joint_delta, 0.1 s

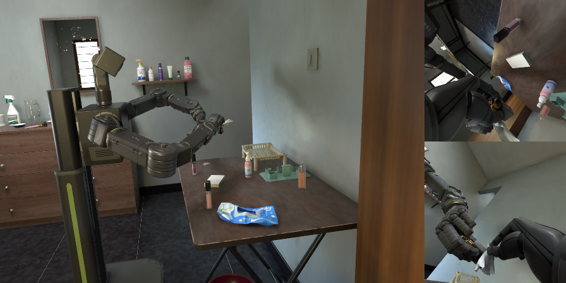R joints 68 49 -73 113 -67 -2 149, 535 -4 998, 40 78 -49, 30 39 87, 0, tips 13 34 105, 14 45 106, 5 36 58, -8 35 51, -18 34 46. L joints 109 50 -112 111 -27 23 18, 523 29 973, 73 -65 -21, 67 64 38, 14, tips 12 -24 105, 20 -50 106, 4 -51 106, -9 -36 47, -18 -35 43. Torso joints 591. Base. Camera 297 -1436 1252, 14 97 -22, 99 -16 -6

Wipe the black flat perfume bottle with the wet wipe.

R508491504490496528495500t500507498i501492498m500500500r500500500l500500500 L547481457508448491504486t501481494i498509496m500511494r500501500l501501501 B500500500
